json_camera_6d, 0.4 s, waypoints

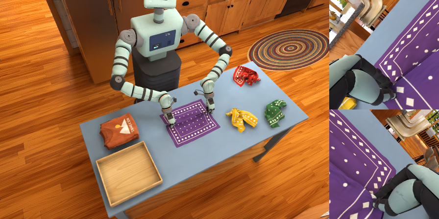R 43 104 1417, -2 57 82, 40 76 -51, 0, tips 12 29 104, 17 40 105, 3 38 105. L 296 17 1483, -3 57 82, -42 -75 51, 0, tips 13 -28 105, 18 -40 105, 7 -41 106. Base. Camera 2098, 3 -57 -82
{"right": {"position": [0.043, 0.104, 1.417], "rotation": [0.916, -0.317, 0.246, 0.400, 0.759, -0.514], "gripper": 0.000, "thumb": [0.012, 0.029, 0.104], "index": [0.017, 0.040, 0.105], "middle": [0.003, 0.038, 0.105]}, "left": {"position": [0.296, 0.017, 1.483], "rotation": [-0.908, 0.330, -0.260, -0.419, -0.750, 0.512], "gripper": 0.000, "thumb": [0.013, -0.028, 0.105], "index": [0.018, -0.040, 0.105], "middle": [0.007, -0.041, 0.106]}, "base": [0.000, 0.000, 0.000]}

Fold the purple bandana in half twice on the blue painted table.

{"right": {"position": [0.044, 0.098, 1.407], "rotation": [0.916, -0.316, 0.246, 0.400, 0.759, -0.513], "gripper": 0.000, "thumb": [0.015, 0.052, 0.096], "index": [0.016, 0.026, 0.099], "middle": [0.005, 0.031, 0.101]}, "left": {"position": [0.297, 0.011, 1.474], "rotation": [-0.907, 0.330, -0.261, -0.419, -0.756, 0.503], "gripper": 0.000, "thumb": [0.015, -0.054, 0.094], "index": [0.016, -0.027, 0.098], "middle": [0.004, -0.032, 0.101]}, "base": [0.000, 0.000, 0.000]}
